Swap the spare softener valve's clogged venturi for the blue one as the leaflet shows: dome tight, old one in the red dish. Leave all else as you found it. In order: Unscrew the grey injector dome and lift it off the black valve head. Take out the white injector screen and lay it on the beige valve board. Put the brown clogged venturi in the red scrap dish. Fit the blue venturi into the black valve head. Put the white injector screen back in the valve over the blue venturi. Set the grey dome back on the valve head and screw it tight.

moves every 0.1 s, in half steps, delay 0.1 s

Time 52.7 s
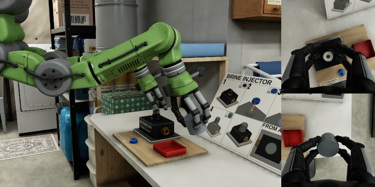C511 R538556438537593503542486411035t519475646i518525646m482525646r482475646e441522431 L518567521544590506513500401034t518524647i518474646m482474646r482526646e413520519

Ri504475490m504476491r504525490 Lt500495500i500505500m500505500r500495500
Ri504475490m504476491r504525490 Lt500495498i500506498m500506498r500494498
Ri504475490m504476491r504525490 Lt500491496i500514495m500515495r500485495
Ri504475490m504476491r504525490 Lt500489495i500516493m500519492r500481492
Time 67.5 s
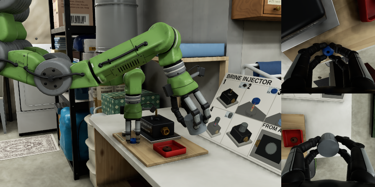C511 R538556438537593503542486411035t518474646i518525646m482525646r482475646e441522431 L491594500500600501500501400004t519510645i518490645m482490644r482509644e415521512

Ri504475491m505476491r504525491 L500458504t500499500m500502500r500498500
Ri504475491m505476491r504525491 L503432508t499497499r500497499
Ri504475490m505476491r504525490 L511414515t499496499i500505498m500505498r500495498
Ri505475490m505476491r504525490 L524408524i500504499
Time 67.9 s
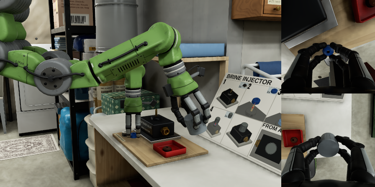C511 R538556438537593503542486411035t518474646i518525646m482525646r482475646e441522431 L492586501500600501500501400006t519511645i518489645m482489645r482511645e415519513

Ri505475490m505476491r504525490 L537412537498500500500t500497499i500503499m500504498r500496498
Ri505475490m505476491r504525490 L548422548t500498499m500502499r500497499
Ri505475491m505476491r504525491 L557434557i500503499r500498499
Ri505475491m505476491r504525491 L563450562i500502499
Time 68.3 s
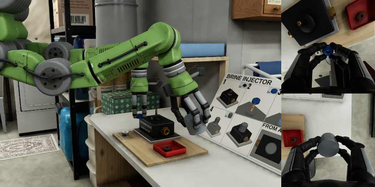C511 R538556438537593503542486411035t518474646i518525646m482525646r482475646e441522431 L499568507501600500500500400006t519511645i518488646m482489645r482510645e422510515

Ri505475490m505476491r504525490 L561468559
Ri505475490m505476491r504525490e502498500 L552488549i500503499r500497499e554478521
Ri505475490m505476491r505525490 L535504535e537492515
Ri505475490m505476491r505525490 L515506517i500504499m500503499r500496499e515500507
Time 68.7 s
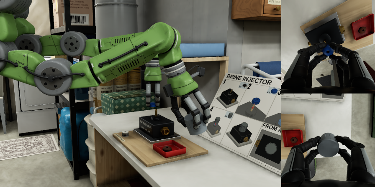C511 R538556438537593503542486411035t518474646i518525646m482525646r482475646e441522431 L512561519500600500500500400007t519511645i518488646m482489645r482510645e435501519

Ri505475491m505476491r505525491 Lt500497499e504500502
Ri505475491m505476491r505525491 L496498500
Ri505475490m505476491r505525490 Lr500497499
Ri505475490m505476491r505525490 L498502500t499498499i500503499
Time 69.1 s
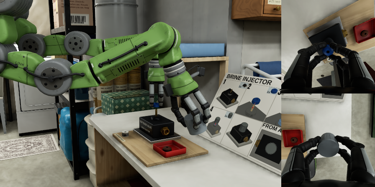C511 R538556438537593503542486411035t518474646i518525646m482525646r482475646e441522431 L514562521500600500500500400006t519511645i518488646m482489645r482510645e436501520

Ri505475490m505476491r505525490 L498506500m500502499r500498499
Ri505475491m505476491r505525491 L500512500t499499499i500502499
Ri505475491m505476491r505525491 L498518500
Ri505475490m505476491r505525490 L496518500i500503499m500503499
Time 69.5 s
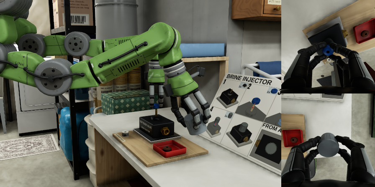C511 R538556438537593503542486411035t518474646i518525646m482525646r482475646e441522431 L515564521500600500500500400007t518511645i518488646m482488645r482510645e437502520

Ri505475490m505476491r505525490 L496510502t500496499i500505498m500505498r500496498
Ri505475490m505476491r505525490 Lt500495499i500507498m500507498r500494498
Ri505475490m505476491r505525490 Lt500495498
Ri505475491m505476491r505525491 Lt500496498i500506498m500506498
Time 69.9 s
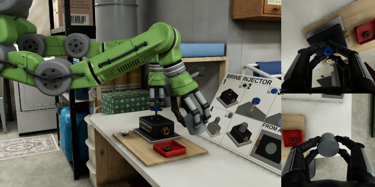C511 R538556438537593503542486411035t518474646i518525646m482525646r482475646e441522431 L515566521500600500500500400006t518511645i518488646m482489645r482510645e437503520

Ri505475491m505476491r505525491 L496504500t500498499i500503499m500503499r500497499
Ri505475490m505476491r505525490 L496514500t500499499i500502499m500502499r500498499
Ri505475490m505476491r505525490 L496526502t499499500i500501500m500501500r500499500
Ri505475490m505476491r505525490 L498530502
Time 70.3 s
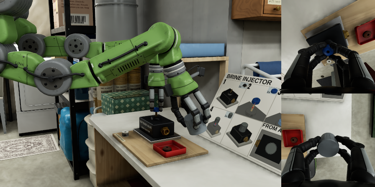C511 R538556438537593503542486411035t518474646i518525646m482525646r482475646e441522431 L514568521500600500500500400006t519511645i518488646m482489645r482510645e437503520

Ri505475490m505476491r505525490 L498526502i500502499m500502499r500498499
Ri505475491m505476491r505525491
Ri505475491m505476491r505525491 Lt500499499i500501499m500501499r500499499
Ri505475490m505476491r505525490 L496500500
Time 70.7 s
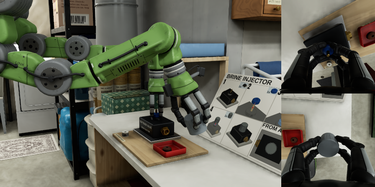C511 R538556438537593503542486411035t518474646i518525646m482525646r482475646e441522431 L515573521500600500500500400007t518511646i518488646m482489645r482510645e437505520

Ri505475490m505476491r505525490
Ri505475490m505476491r505525490 Lt500498499i500503499m500503499r500497499
Ri505475491m505476491r505525490 Lt500497499i500505499m500505499r500495499
Ri505475491m505476491r505525490 Lt500499499i500502499m500502499r500498499
Ri505475490m505476491r505525490 Lt500501500i500499500m500499500r500501500
Ri505475490m505476491r505525490 Lt500502500i500498500m500498500r500502500
Ri505475490m505476491r505525490 Lt500502500i500497500m500497500r500503500
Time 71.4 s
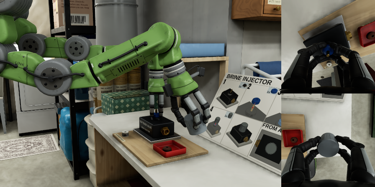C511 R538556438537593503542486411035t518474646i518525646m482525646r482475646e441522431 L515573521500600500500500400007t519512645i518488645m482488645r482511645e437506520

Ri505475491m505476491r505525491 Lt500503500i500496500m500497500r500503500
Ri505475491m505476491r505525491 Lt500505500i500494500m500494500r500506500
Ri505475490m505476491r505525490 Lt500511501i500487501m500488501r500513501
Ri505475490m505476491r505525490 Lt500512501i500483501m500487501r500513501
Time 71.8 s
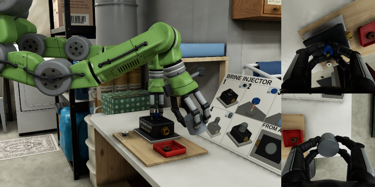C511 R538556438537593503542486411035t518474646i518525646m482525646r482475646e441522431 L515573521500600500500500400014t519515645i518485645m482485645r482514645e437506520

Ri505475490m505476491r505525490 Li500484501m500489501r500510501
Ri505475491m505476491r505525490 Lt500505501i500494501m500495501
Ri505475491m505476491r505525490 Li500501501
Ri505475490m505476491r505525490
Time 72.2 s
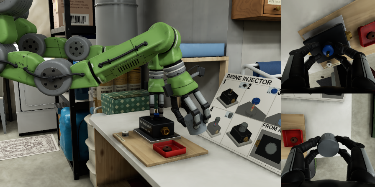C511 R538556438537593503542486411035t518474646i518525646m482525646r482475646e441522431 L515573521500600500500500400042t519527646i518469646m482473646r482526646e437506520

Ri505475490m505476491r505525490 Li500503500r500501501
Ri505475490m505476491r505525490
Ri505475491m505476491r505525490
Ri505475491m505476491r505525490 L496496502
Ri505475490m505476491r505525490 L496488502
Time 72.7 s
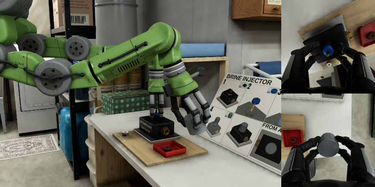C511 R538556438537593503542486411035t518474646i518525646m482525646r482475646e441522431 L515573521500600500500500400040t519528647i518472647m482472647r482528647e437506520

Ri505475490m505476491r505525490 L496478502
Ri505475490m505476491r505525490 L498462500
Ri505475491m505476491r505525490 L496450500
Ri505475491m505476491r505525490 L476454500501498492500
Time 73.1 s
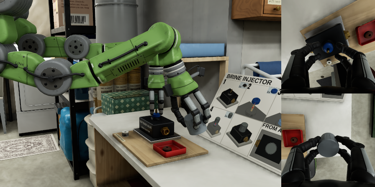C511 R538556438537593503542486411035t518474646i518525646m482525646r482475646e441522431 L515568521501600500500500400040t519528647i518472647m482472647r482528647e437504520

Ri505475490m505476491r505525490e502498500 L448466498502496482500e422552497
Ri505475490m505476491r505525490 L422492497502494474500
Ri505475490m505476491r505525490 L408520496501492470500
Ri505475491m505476491r505525490 L404550496501490468500
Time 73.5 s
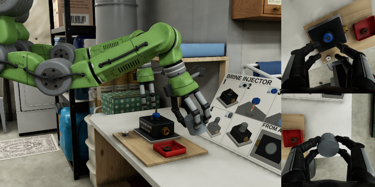C511 R538556438537593503542486411035t518474646i518525646m482525646r482475646e441522431 L504563520515599501503501400040t519528647i518472647m482472647r482528647e422512520

Ri505475491m505476491r505525490 L408568494503490468500
Ri505475490m505476491r505525490 L424576496503492470500
Ri505475490m505476491r505525490 L444578497502492472500
Ri505475490m505476491r505525490 L466562497502494478500
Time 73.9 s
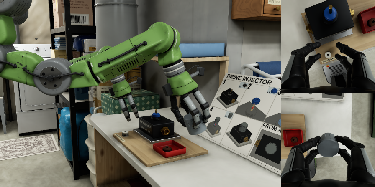C511 R538556438537593503542486411035t518474646i518525646m482525646r482475646e441522431 L488576519537593504509500400040t519528647i518472647m482472647r482528647e392529519

Ri505475491m505476491r505525490 L482532498
Ri505475491m505476491r505525490
Ri505475491m505476491r505525491
Ri505475490m505476491r505525490
Ri505475490m505476491r505525490 L498512498
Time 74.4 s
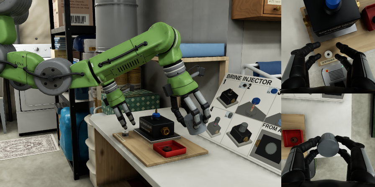C511 R538556438537593503542486411035t518474646i518525646m482525646r482475646e441522431 L486582519543590505511500401040t519528647i518472647m482472647r482528647e382534519

Ri505475491m505476491r505525490 L498536498498500500500
Ri505475491m505476491r505525490 L498548498
Ri505475491m505476491r505525490 L498538500
Ri505475490m505476491r505525490 L496522500
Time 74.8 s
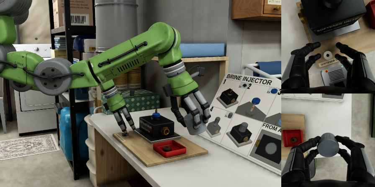C511 R538556438537593503542486411035t518474646i518525646m482525646r482475646e441522431 L486588519543590504511500401040t519528647i518472647m482472647r482528647e382536519

Ri505475490m505476491r505525490
Ri505475490m505476491r505525490
Ri505475491m505476491r505525490
Ri505475491m505476491r505525490
